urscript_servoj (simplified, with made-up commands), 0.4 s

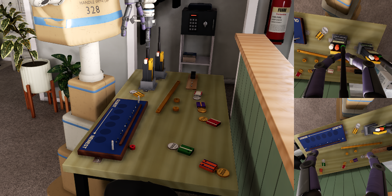R joints 131 10 -105 103 -73 37 93, 341 -109 333, 0 0 -100, 0 100 0, 126, tips 0 -74 146, 0 74 147. L joints 113 14 -106 130 -68 10 143, 266 133 204, 0 0 -100, -46 89 0, 6, tips 0 12 144, 0 -11 145. Torso joints 619. Base. Camera 920 -1023 533, -45 79 -42, 87 50 1
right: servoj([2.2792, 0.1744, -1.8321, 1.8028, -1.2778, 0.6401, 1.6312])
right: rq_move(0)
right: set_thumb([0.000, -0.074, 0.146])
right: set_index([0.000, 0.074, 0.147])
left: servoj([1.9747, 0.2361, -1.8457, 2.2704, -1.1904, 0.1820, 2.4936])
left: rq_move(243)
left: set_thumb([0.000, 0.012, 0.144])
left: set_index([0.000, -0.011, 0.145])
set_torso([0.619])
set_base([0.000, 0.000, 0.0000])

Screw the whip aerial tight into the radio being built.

left: servoj([1.9836, 0.2302, -1.8514, 2.2719, -1.1846, 0.1839, 1.6576])
left: rq_move(255)
left: set_thumb([0.000, -0.017, 0.126])
left: set_index([0.000, 0.031, 0.113])
set_base([0.000, 0.000, 0.0003])
